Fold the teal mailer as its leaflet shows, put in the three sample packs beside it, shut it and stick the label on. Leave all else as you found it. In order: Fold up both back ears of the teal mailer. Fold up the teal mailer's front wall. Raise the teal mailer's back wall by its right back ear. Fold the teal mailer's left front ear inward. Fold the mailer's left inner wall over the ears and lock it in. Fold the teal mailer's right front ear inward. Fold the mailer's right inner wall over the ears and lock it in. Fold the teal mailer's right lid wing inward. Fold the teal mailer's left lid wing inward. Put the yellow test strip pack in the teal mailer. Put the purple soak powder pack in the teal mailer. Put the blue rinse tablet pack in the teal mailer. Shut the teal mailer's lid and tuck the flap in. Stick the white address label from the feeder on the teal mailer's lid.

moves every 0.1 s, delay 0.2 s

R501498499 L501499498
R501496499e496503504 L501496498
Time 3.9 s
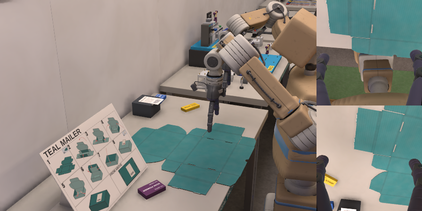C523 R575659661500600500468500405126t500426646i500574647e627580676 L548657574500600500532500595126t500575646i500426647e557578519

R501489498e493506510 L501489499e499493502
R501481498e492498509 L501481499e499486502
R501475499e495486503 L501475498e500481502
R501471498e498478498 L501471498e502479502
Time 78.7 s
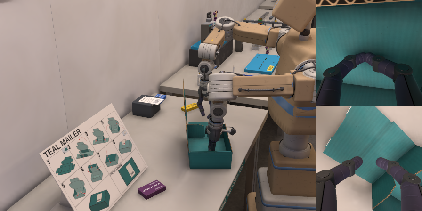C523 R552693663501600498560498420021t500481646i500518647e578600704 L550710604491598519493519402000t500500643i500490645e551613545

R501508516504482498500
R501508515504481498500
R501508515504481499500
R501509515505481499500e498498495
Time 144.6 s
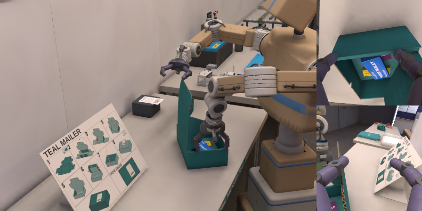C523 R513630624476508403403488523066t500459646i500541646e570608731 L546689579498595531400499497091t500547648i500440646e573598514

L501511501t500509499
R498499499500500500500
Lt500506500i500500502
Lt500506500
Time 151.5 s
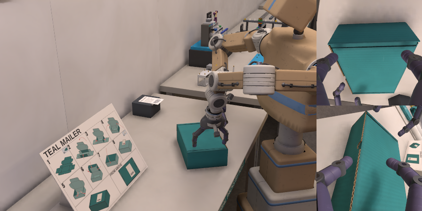C523 R558684626478542412425435487054t500465646i500535647e580626737 L546683582496595531401500488103t500560646i500441647e573595515

hold
hold
B499500499
B493501489
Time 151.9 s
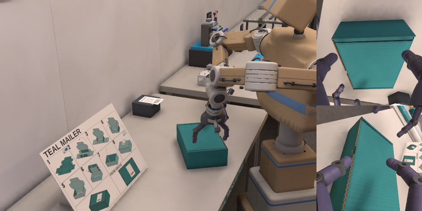C523 R558682626479542412425435487055t500464646i500535647e580625737 L546681582496595531401500488104t500561646i500440647e574594515

B482503472
B471505455
L505497500 B466506448
B468506450
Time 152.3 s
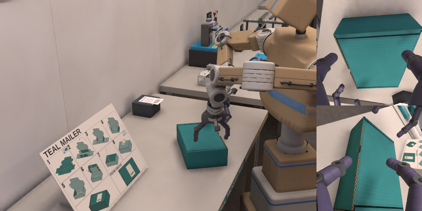C523 R567682632472542414424435492055t500464646i500535647e597625741 L551681588499595531400500496104t500561646i500440647e574594520

B475504460
B487502479
hold
hold
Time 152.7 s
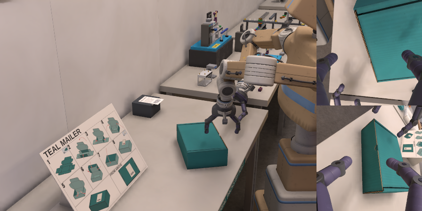C523 R581682639463542417424435501055t500464646i500535647e620625744 L561681598502595531400499507104t500561646i500440647e574594527

hold
hold
hold
hold
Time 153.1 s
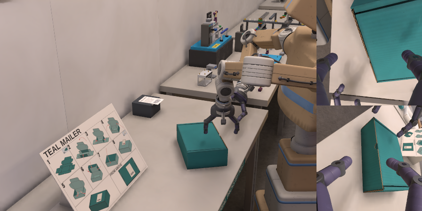C523 R580682639463542417424435501055t500464646i500535647e622625744 L560681598502595531400500507104t500561646i500440647e574594527

hold
R488500516502504504500t500503500i500496500
R475500533504507508500t500512500i500488500
R470501541504509510500i500488500
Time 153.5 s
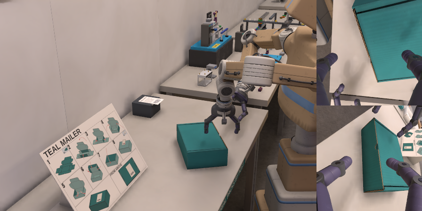C523 R580682640462542418425434501055t500464646i500535647e622625744 L560681598502595531400500507104t500561646i500440647e574594527

R469501541504509510500t500512500i500488500
R469502540504509510500t500503500i500494499
R469501539504509510500t500511497i500483494
R469502540505510510500t500503499i500494498
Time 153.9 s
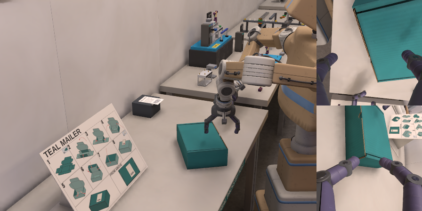C523 R566683657446540426435424506028t500478646i500522647e629623747 L560681598502595531400500507104t500561646i500440647e574594527

R469502541505510510500t500511497i500485495
R470501539504509509500t500500501i500501502
R469501539504509510500t500496502i500507503e491503497
R469501539504510510500
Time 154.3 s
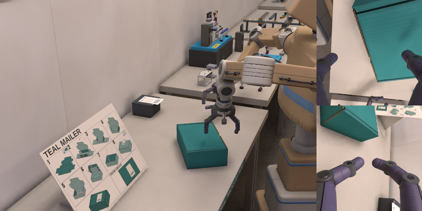C523 R549684677430534437449414510006t500486644i500509643e632623748 L560681598502595531400500507104t500561646i500440647e574594527

R469501539505510510500
R470502538505509509500
R469502539504509510500
R469501540504510510500
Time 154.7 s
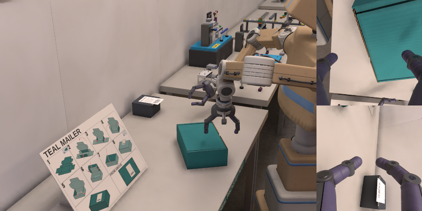C523 R535685694418527449463407510022t500480646i500519646e628626746 L560681598502595531400500507104t500561646i500440647e574594527

R470502538504510510500
R469502538504510510500
R471502536504509509500
R482500522503506505500
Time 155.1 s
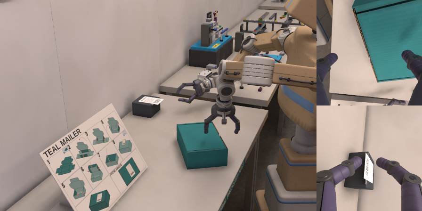C523 R520687711409516461479403509022t500480646i500519646e622634741 L560681598502595531400500507104t500561646i500440647e574594527

R494499507501503502500
hold
R502498499
hold
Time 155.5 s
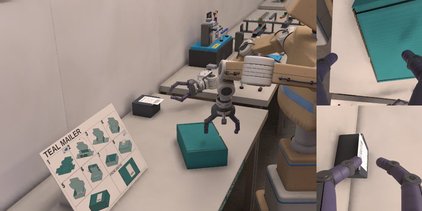C523 R515687717407512466484402507022t500480646i500519646e619638738 L560681598502595531400500507104t500561646i500440647e574594527

hold
hold
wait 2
R492505496
R482513493
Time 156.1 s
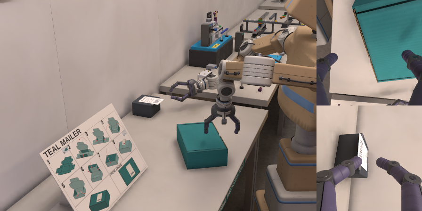C523 R515687717407512467484402508022t500480646i500519646e619638738 L560681598502595531400500507104t500561646i500440647e574594527

R478515491
R480512492
R483506493
R485502493
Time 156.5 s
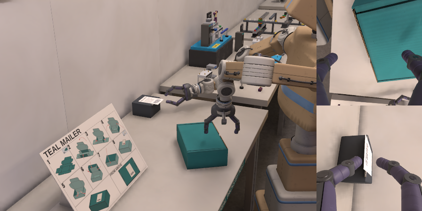C523 R506693714407512466484402508022t500480646i500519646e612646729 L560681598502595531400500507104t500561646i500440647e574594527

R486499494
R487499494
R493498496
hold
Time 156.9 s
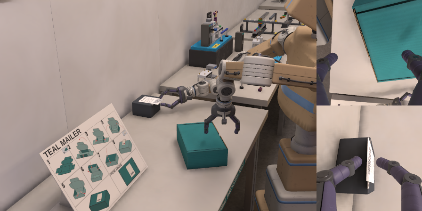C523 R501694712407512466484402508022t500480646i500519646e609649723 L560681598502595531400500507104t500561646i500440647e574594527

R501497499
Rt500505500i500496500
hold
Rt500505500i500496500
Rt500505500i500496500
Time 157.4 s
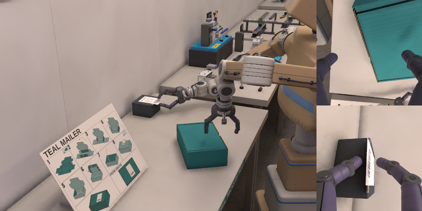C523 R499694712407512466484402508021t500481646i500518646e607650721 L560681598502595531400500507104t500561646i500440647e574594527

Rt500505500i500496500
Rt500505500i500496500
Rt500505500i500496500
Rt500505500i500496500
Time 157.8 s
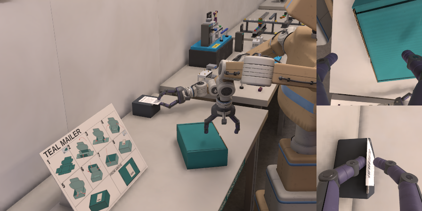C523 R499694712407512467484402508009t500488646i500513646e607650721 L560681598502595531400500507104t500561646i500440647e574594527

Rt500504500i500495500
Rt500503500i500495500
Rt500504498i500494497
Rt500513493i500482490
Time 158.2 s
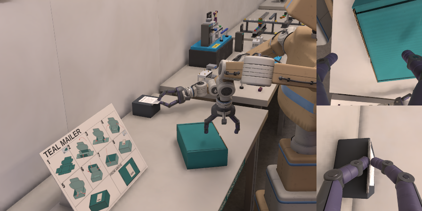C523 R499694712407512467484402508000t500494646i500509647e607650721 L560681598502595531400500507104t500561646i500440647e574594527

Rt500522487i500470481
Rt500523485i500467478
Rt500523486i500467478
hold
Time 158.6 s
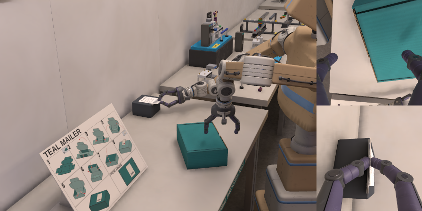C523 R499694712407512467484402508000t500496645i500507646e607650721 L560681598502595531400500507104t500561646i500440647e574594527

L498498499501500500500t500493500i500505500
R502491499 L479495500504500500500t500487500i500511500
R502485499 L458492501508499499500i500511500
R502479499500500499500e499478517 L449491502511499499500t500493500i500511500
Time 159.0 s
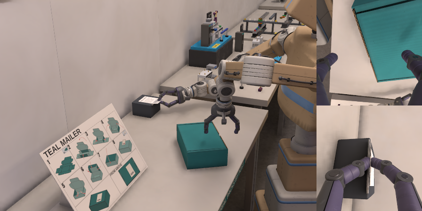C523 R499694712407512467484402508000t500496645i500507646e607650721 L559681598502595531400500507102t500559646i500441647e574594527

R502473498499500498500 L450492501511499499500t500497500i500511500
R501469499498500496500 L468494500507500500500t500497500i500511500
R501467499497500494500 Lt500495500i500512500
R502464499496499493500 L500498499t500492500i500512500
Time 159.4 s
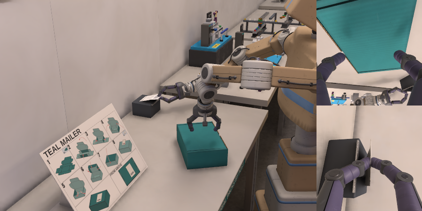C523 R499687712407514467483402508000t500497645i500507646e607641729 L539678598503590544400501507077t500548646i500455647e574598527

R504466495496499493500 Lt500492500i500512500
R511479478498496496500 Lt500489500i500512500
R519491461500493498500 Lt500488500i500513500
R524498452500491500500e504495503 Lt500488500i500506500
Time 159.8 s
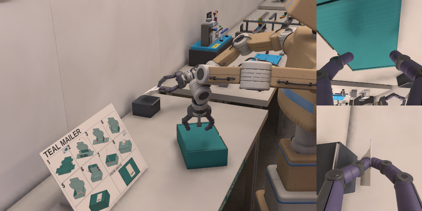C523 R500672710409521466473405514000t500497645i500507646e612626738 L536678599503589545400500507052t500539646i500470647e574598528

R525499451500491500500e501497501 Lt500487500i500506500
R525499450500491500500e500499500 Lt500497499i500505498
R524499451500491500500e497501498 Lt500491497i500519494
R524499450500491501500e496503497 Lt500496499i500505499
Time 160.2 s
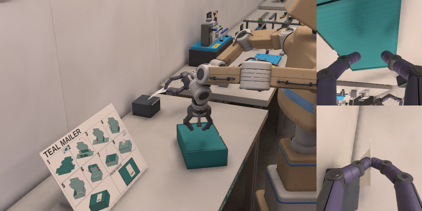C523 R510672691413522455470405510000t500497645i500507646e614624740 L536678598503589545400500507027t500523646i500480647e574598528

R525499450500491501500e494503496 Lt500487497i500513495
R524499452500491500500 Lt500501501i500495502
R524498452500491500500 Lt500502502i500491503
R524499451500491500500
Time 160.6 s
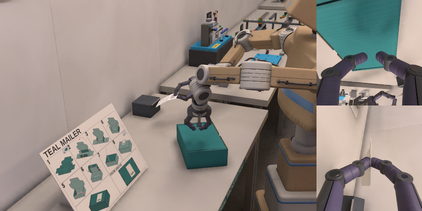C523 R520673672419522446470405507000t500497645i500507646e613625739 L536678598503589545400500507010t500517644i500490644e574598528

R524499452500491500500 Li500494502
R524499451500491500500e485506488
R524499451500491500500e483506486
R524499451500491500500e482508483
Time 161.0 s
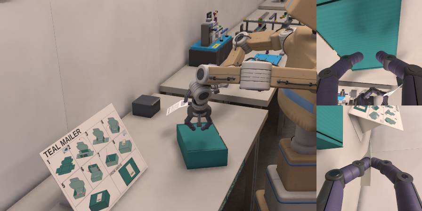C523 R530673652426522436469405503000t500497645i500507646e610627736 L536678598503589545400500507020t500519646i500482647e574598528

R525499450500491500500e482510481
R524499451500492500500e482510480
R522499455500492500500e483510479
R515499471
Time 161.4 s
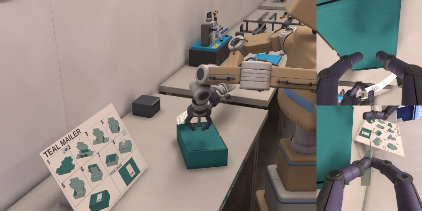C523 R541673631435522427469405499000t500497645i500507646e603631729 L536678598503589545400500507020t500519646i500482647e574598528

R506499490500498500500
hold
hold
R501498500
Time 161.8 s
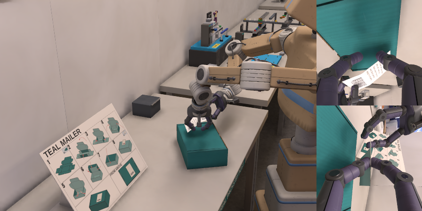C523 R548673619441522423469405497000t500497645i500507646e599634723 L536678598503589545400500507020t500519646i500482647e574598528

hold
L502499500
hold
hold
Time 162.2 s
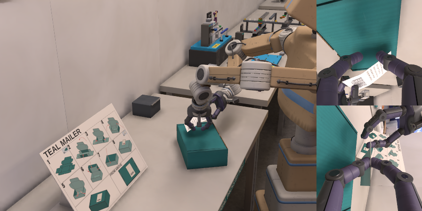C523 R548673619441522422469405497000t500497645i500507646e599634724 L536678598503589545400500507020t500519646i500482647e574598528

hold
R503508499
R505516499
R505519500500500497500
R505517500500500494500 L502499503
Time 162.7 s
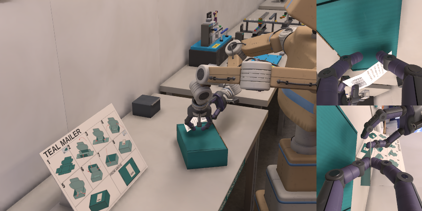C523 R548674619441522422469405497000t500497645i500507646e599635723 L537678599503589545400500507020t500519646i500482647e574598528

R505515500501500489500 L500503517
R505512500502500486500 L499509532
R504510500502500484500e491484499 L498515535
R504509500501500484500t500517490i500474484e490484498 L499519532
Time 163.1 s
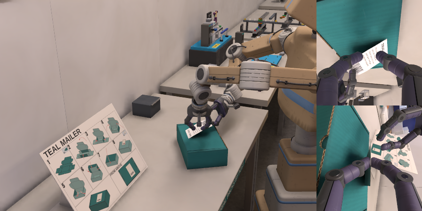C523 R550683619444529423458409496000t500497645i500507646e599636723 L536679603503589545400500507020t500519646i500482647e573600535

R503505500501500490500t500506497i500490496 L500522522
Rt500499500i500501500 L501522512
Rt500497500i500503500 L501519503
Rt500496500i500505500 L501516499
